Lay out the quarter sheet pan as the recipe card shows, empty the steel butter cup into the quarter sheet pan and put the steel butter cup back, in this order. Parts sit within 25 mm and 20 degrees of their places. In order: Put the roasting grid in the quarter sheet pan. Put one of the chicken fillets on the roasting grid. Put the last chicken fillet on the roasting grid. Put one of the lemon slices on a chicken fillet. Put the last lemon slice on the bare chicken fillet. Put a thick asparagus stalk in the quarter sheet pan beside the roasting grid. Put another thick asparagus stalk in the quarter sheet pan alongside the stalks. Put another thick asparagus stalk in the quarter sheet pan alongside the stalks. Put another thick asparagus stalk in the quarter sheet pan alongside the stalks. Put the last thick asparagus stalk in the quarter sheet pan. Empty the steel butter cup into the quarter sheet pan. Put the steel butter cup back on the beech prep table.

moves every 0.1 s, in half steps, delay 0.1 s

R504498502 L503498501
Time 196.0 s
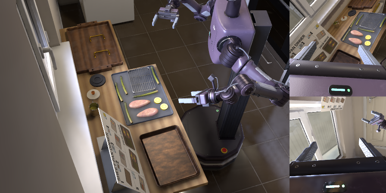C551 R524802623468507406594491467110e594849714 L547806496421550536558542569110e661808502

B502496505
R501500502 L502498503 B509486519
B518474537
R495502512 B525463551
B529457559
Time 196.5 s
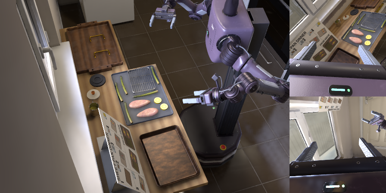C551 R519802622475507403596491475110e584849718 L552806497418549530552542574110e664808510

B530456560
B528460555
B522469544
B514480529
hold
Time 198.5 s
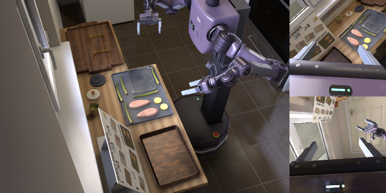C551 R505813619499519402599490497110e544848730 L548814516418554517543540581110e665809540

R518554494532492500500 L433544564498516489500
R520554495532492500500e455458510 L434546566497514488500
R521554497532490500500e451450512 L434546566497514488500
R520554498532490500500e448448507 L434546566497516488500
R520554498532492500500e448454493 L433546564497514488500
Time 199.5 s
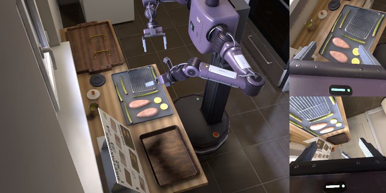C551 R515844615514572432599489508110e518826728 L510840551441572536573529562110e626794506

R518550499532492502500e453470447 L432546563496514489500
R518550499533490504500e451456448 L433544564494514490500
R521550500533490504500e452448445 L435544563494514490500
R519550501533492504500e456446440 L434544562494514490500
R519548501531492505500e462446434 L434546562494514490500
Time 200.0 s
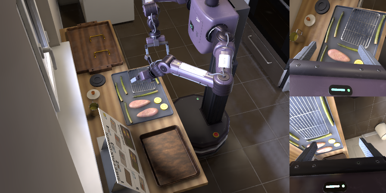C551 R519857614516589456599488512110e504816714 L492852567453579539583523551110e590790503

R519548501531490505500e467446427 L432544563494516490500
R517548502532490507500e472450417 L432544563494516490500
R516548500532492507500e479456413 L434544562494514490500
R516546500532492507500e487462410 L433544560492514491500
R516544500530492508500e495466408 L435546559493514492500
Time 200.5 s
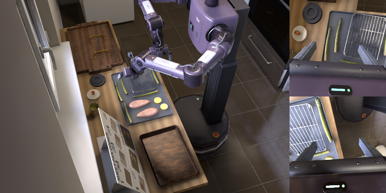C551 R524873614513599490598489517110e496802693 L472867585470586540592516536110e558790517

R516542500527492507500e502472408 L443552554493514492500
R516538500526492505500e509480412 L452558544493514492500
R512530500522494506500e511486424 L467554531494510494500
R509522499515496505500e510488446 L480540521495506496500
R507512500506498503500 L492522509497504499500
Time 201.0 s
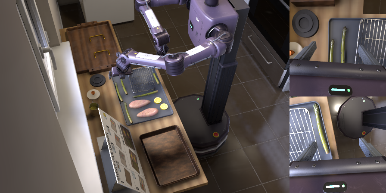C551 R527883613507599515597490522110e497795669 L458882597482591538597510523110e538794540

R504502502503498501500
hold
L503498501
hold
hold
L504498502
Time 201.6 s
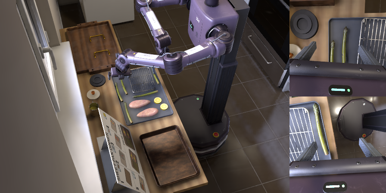C551 R527884613506598517597490522110e498794665 L457883598482591538597510522110e536796543

R504498502
hold
hold
hold
R499512505e500494500 L503514501
R495526507e498484497 L503530501
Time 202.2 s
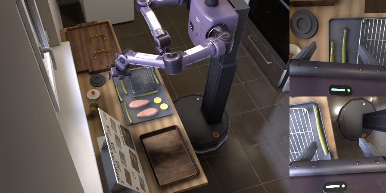C551 R527884613506598517597490523110e498794665 L457884598482591538597510522110e536796543

R497534506e502486492 L504538502
R498536504e505486485 L501538502
R501530502e504490486 L503532501
R501520502e502494492 L504522502
R498510501e503494494 L508512502
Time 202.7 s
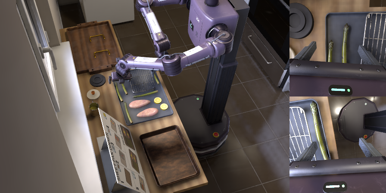C551 R526893614506598518597490523110e499791662 L457893598482591538597510522110e535801545

R497500499e503488494 L511502503
R495498499 L511496503
R493498500 L511498503
L511500503501500497500
hold
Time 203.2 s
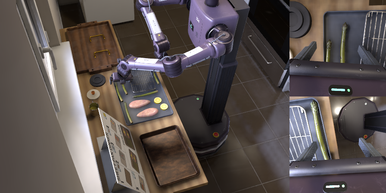C551 R526894614507598518597489523109e499789661 L459894598481591538597511523109e536802544

hold
R496484500499500503500 L509486504
R496470500e500470504 L509472504
R493462504499496503500e506452499 L509464499501498497500
R492462509499490503500e504454507 L510462494501492497500
R487468517499484503500 L512468484501484497500
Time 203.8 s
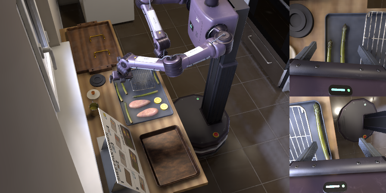C551 R525889615507598518596489524109e500783662 L459890598481591537597510524109e536799542

R481476523499476503500 L511478475501478497500
R472480523499472503500 L509482472501474497500
R467484524499470503500 L510486469501472497500
R465486523498470504500 L507488468501470497500
R461490520498470504500 L507492468501472497500
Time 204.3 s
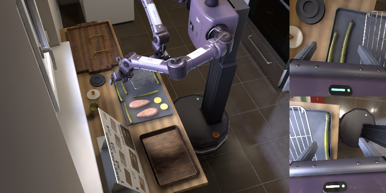C551 R521884620503598519590489542108e500775667 L459884591474591533590510542108e541797534

R457494518498470501500 L508496470502472499500
R454496517498470501500 L508498470502470499500
R452496514498470504500e497494523 L509498472501470497500
R452496514498468504500e496500521 L510498473501472497500
R453496511497468502500e500492516 L513500474502472499500
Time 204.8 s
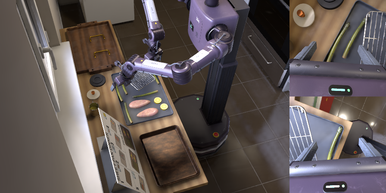C551 R510882626497598519573489567109e499772673 L459883579465591523573511568109e546798528

R450498510497470502500e502488515 L515500478502470499500
R451496508498470504500e501490513 L515498478502470499500
R450496506499470503500 L512498481502472499500
R449496504498470501500 L515498482502470499500
R448498502497468502500 L516498484502470499500
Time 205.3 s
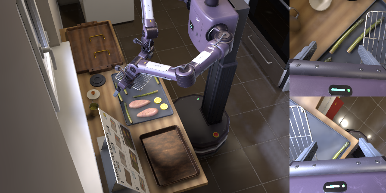C551 R497882630492598518552489585109e499769677 L461883571460591513552511585109e550798524

R449496500497470502500 L515498486502472499500
R453496499497472502500 L515498489502474499500
R459496496497474502500 L515498494503476501500
R465498495496478500500 L512498497503480501500
R471498494497482499500 L511496498502484499500
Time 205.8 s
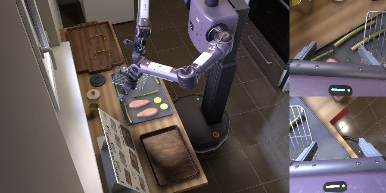C551 R484882631488598515528489595109e500767679 L465883565458591502528511595109e552799522

R478496494498486501500 L508496502502488499500
R490496494497492502500
hold
hold
B500501501
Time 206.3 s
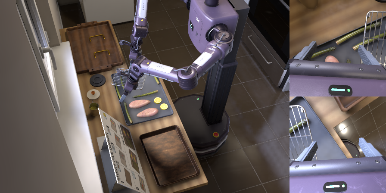C551 R479882631487598513519489598109e500767679 L466883564458591498519511598109e553800522

B502505508
B504514520
B506525534
B508534547
B510542559
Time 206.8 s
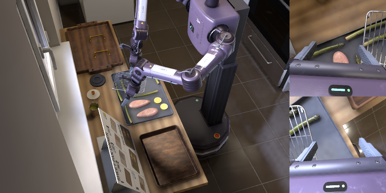C551 R479883620486598512513490599109e498767667 L470883551459591495513512598109e559800513

B511547566
L504496507 B512551570
L503494512503500501500 B511551571
B511550570
B510546565
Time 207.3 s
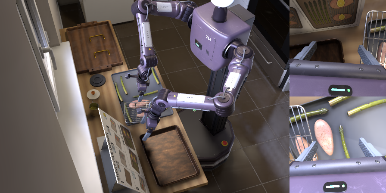C551 R491883560483598509488489599109e497767613 L500883492461591485488511599109e596800479

B509541557
L497496511 B508533547
B506525535
B504514520
hold
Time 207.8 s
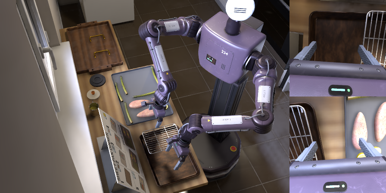C551 R512882518481598505468489594109e506767571 L535883453465591478468510594109e630800460

hold
hold
hold
hold
hold
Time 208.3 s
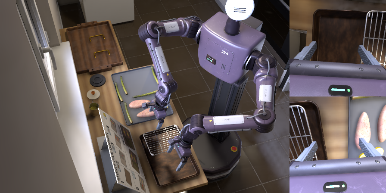C551 R512882517482598505467490594109e507767569 L535883453465591477467511594109e632800459

hold
hold
hold
hold
hold
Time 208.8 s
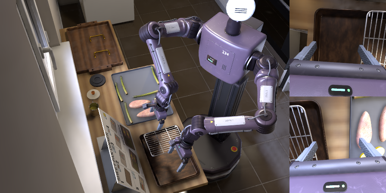C551 R513882516482598505467489594109e507767568 L536883452465591477467511594109e632800459

R504508495 L494508506
R501520495 L490520506501502502500
R500530496497500499500 L491530508
R501536497 L491534508
R502534496 L493534508503502501500
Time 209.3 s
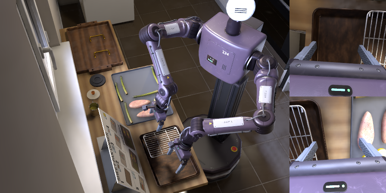C551 R512887516482598505468489594109e507770567 L535887451465591477468511594109e630802460

R504530495 L496528509
R507522496 L499522510
R506514499 L500514507
R502506503 L500504500
R499500510 L501498495
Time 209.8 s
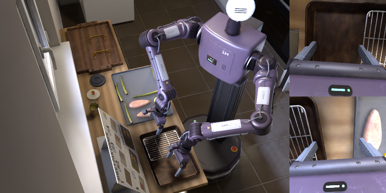C551 R512894516482598505468489594109e507775565 L534895451465591478468511594109e629805460

R500494512 L502498496
R501486509
R500474504
R500464504 L502498503
R500462504 L497498511
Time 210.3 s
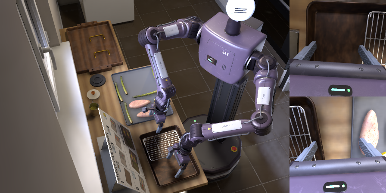C551 R512892518482598504467491594110e506773567 L534895450464591479468510594110e630805460

R499464503 L495498519
R499470503 L493498525
R502478503 L494498522
R501488502
L499498505
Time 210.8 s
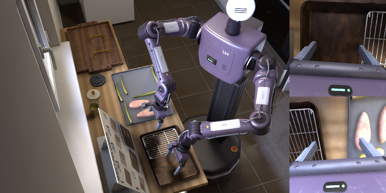C551 R512883518482598504467491594110e506767570 L533895454465591479468510594110e628806461

hold
hold
R500480504500502500500 L502476503500498500500
R499460505500504500500 L503456505500496500462
R496456509500514500500 L512448509503484498500
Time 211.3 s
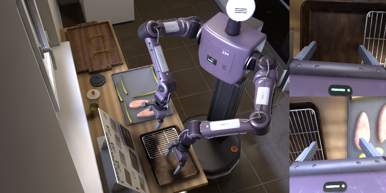C551 R511881518482598504468490594110e506766571 L533893455465591479468510594110e628805461

R494462513500526500500 L524454514509472495500
R486468520500532500500 L534464522512466493500
R480474525500534500500 L542476529511466491500
R478480529500536500500 L544484532512466493500
R474484531500536500500 L544488532511468496500e502488499
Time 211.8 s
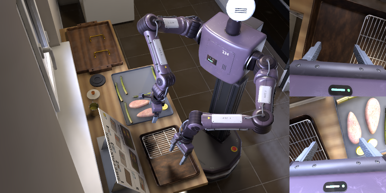C551 R508871522484598508491491599110e504762577 L540883459474594478446505584077e629802460

R475488533500534500500 L539492528509474495500e501476497
R473492534500536500500 L529494522507480496500e496472498
R473494534500536500500 L517498513505488497500
R473492534500534500500
R474490531500534500500
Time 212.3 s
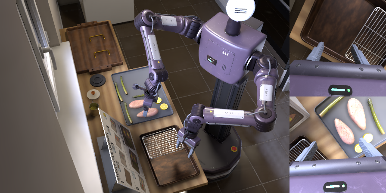C551 R501869531487598513525491596110e500763586 L549881465482597481429500570072e630797459

R475490533500536500500e491500521
R475490533500536500500
R475492533500534500500
R477492532500532500500
R478492529501530502500 L501498502
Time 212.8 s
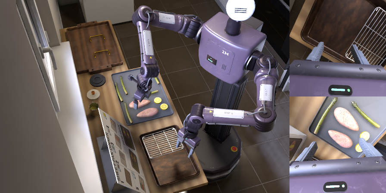C551 R493866539493598516556491582110e497763594 L549881465482597481429501570072e630797459

R483494522501526502500
R488494516500518500500
R494496510500510500500
hold
hold
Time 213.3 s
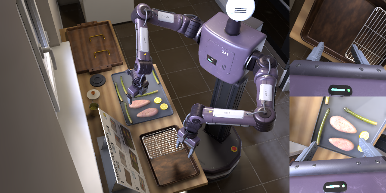C551 R489865544496598517572491569110e496764599 L549881465482597481429501570072e630797459

hold
hold
hold
R504498500 L503498501
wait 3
B499498497
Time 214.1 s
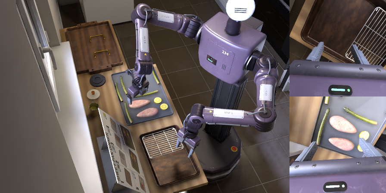C551 R489865544496598518572491569110e496764599 L549881465482597481429501570072e630797459

B498493487
L502498503 B496487473
B493480459
B491474448
B489469439
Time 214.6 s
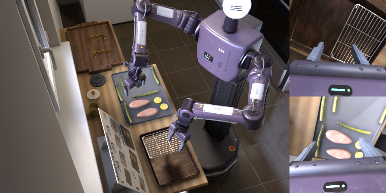C551 R483865563497598518578490562110e495764613 L535881478480597483436500577072e618797464

B488466432
B487464429
B487464428
B487466431
B488469436
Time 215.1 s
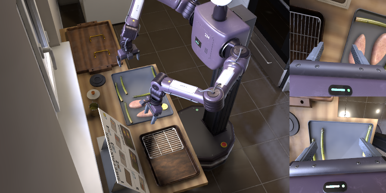C551 R474865619503598518592491539110e499764662 L502881524477597489459501591072e579797486

B490473445
B492478455
B495484467
B497491481
hold
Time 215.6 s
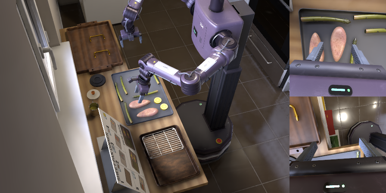C551 R476865655505598517597491523110e510764697 L488881556475597493475501597072e555797508

hold
hold
hold
hold
hold
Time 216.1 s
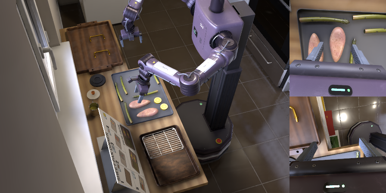C551 R477865655506598517597491522110e511764699 L487881557475597493476500597072e554797510

hold
hold
hold
L502514496
L502530496
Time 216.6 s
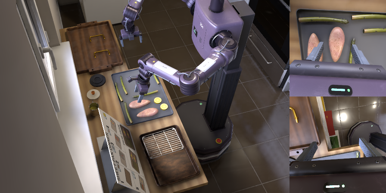C551 R477865656506598517597491522110e511764699 L487881557475597493476500597072e554797510

L502542496
L502548499
L503550501
L502544499
L503532501
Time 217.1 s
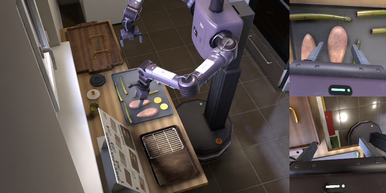C551 R477865656506598517597491522110e511764699 L487894557475597493476501597072e553802511

L502520499
L503510501
L503502501
hold
L502498499500500500477
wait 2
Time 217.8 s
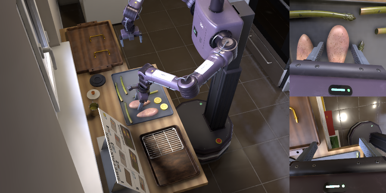C551 R477865656506598517597491522110e511764699 L487898556475597493476501597072e553805512

hold
hold
hold
hold
hold
L503478501501498502494
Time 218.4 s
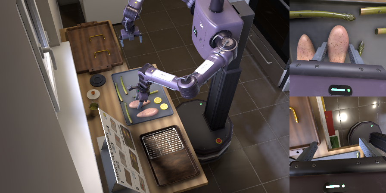C551 R477865656506598517597491522110e511764699 L487898556475597493476501597054e553805512

L503456498501494502500
L506444487500484500500
L513446474499472498500
L517456458500464500500e509472488
L521470444500462500500e515466482
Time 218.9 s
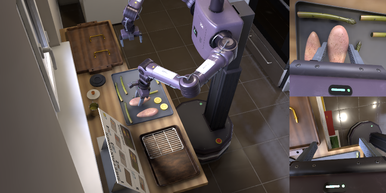C551 R477865656506598517597491522110e511764699 L488887554476597490464500593054e555801509

L523484436500462500500e518470483
L526494434500462500500e519474482
L526498434500462500500e522486482
L525496432499464498500e520492483
Re497500495 L525498435499464498500e518484487
